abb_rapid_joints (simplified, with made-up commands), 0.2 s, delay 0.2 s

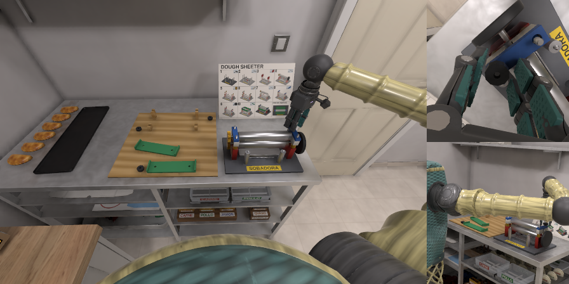R joints 144 87 43 118 -85 -95 -167, 554 -535 1029, 0 0 -100, -29 96 0, 38. Torso joints 642. Base. Head -19 45. Camera 127 -28 1493, 66 -23 -71, -32 -95 0
MoveAbsJ [143.6,87.3,43.5,117.9,-85.0,-95.0,-166.9], v10, fine, tool0;
g_MoveTo 37.9;
Set_torso [642.1];
Set_base [0.0,0.0,0.0];
Set_head [-18.9,45.3];

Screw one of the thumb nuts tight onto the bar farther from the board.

MoveAbsJ [144.0,87.2,43.1,117.8,-85.0,-95.0,-135.2], v10, fine, tool0;
g_MoveTo 19.9;
